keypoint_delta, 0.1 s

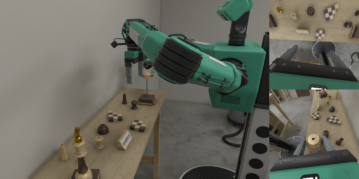R 71 361 1212, -9 61 -79, -99 -1 11, 57. L -2 259 837, 0 100 0, 41 0 91, 110. Camera 553, -1 36 93, 100 2 0

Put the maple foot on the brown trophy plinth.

R500534501491500500510500498 L500500500
